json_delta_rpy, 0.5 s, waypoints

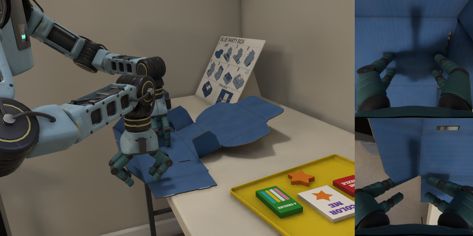R 335 -220 16, -5 0 -100, 100 0 -5, 41, tips 19 -29 113, 19 29 113, -19 29 113, -19 -28 113. L 436 43 16, 0 0 -100, 2 100 0, 80, tips 19 48 131, 19 -48 131, -19 -49 131, -19 48 131. Base. Camera 251 -933 389, 24 92 -30, 96 -27 -9

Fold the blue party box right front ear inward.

{"right": {"position": {"x": 41.3, "y": 71.4, "z": 40.0}, "rotation": {"roll": 6.2, "pitch": -8.8, "yaw": 42.8}, "thumb": {"thumb_x": 0.0, "thumb_y": -0.3, "thumb_z": 0.0}, "index": {"index_x": 0.0, "index_y": 0.2, "index_z": 0.4}, "middle": {"middle_x": 0.0, "middle_y": 0.1, "middle_z": 0.4}, "ring": {"ring_x": 0.0, "ring_y": -0.5, "ring_z": -0.1}}, "left": {"position": {"x": 0.0, "y": 1.1, "z": -7.9}, "rotation": {"roll": 0.1, "pitch": -0.1, "yaw": 0.1}, "grip": 0.73, "thumb": {"thumb_x": 0.0, "thumb_y": -0.8, "thumb_z": 0.5}, "index": {"index_x": 0.0, "index_y": -2.9, "index_z": 0.8}, "middle": {"middle_x": 0.0, "middle_y": -0.2, "middle_z": 0.0}, "ring": {"ring_x": 0.0, "ring_y": -0.6, "ring_z": 0.1}}, "base": {"forward": -0.1, "left": 0.1, "turn_left": 0.0}}
